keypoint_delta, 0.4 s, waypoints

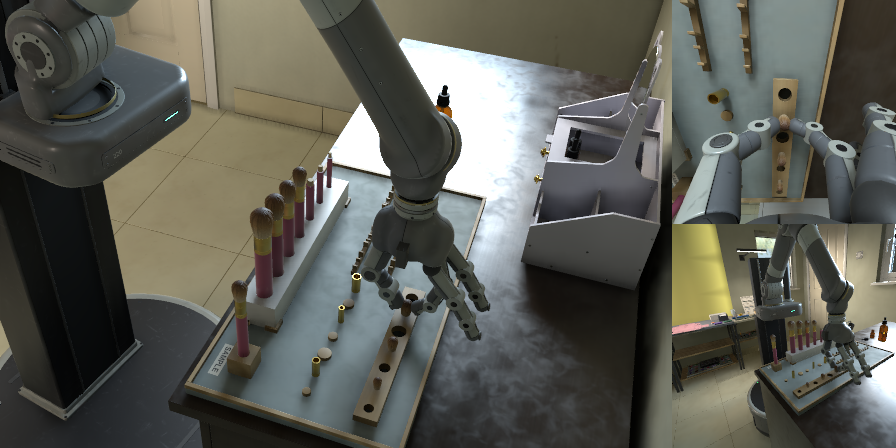R 134 810 798, 3 100 -1, 94 -3 -33, 10, tips 0 -17 174, 30 107 170, 0 16 177, -30 106 171. Base. Camera 865, 2 64 77, 100 -3 0

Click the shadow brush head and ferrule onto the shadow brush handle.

R490477509510500496492501503t500537477i500491505m500442455r500491504
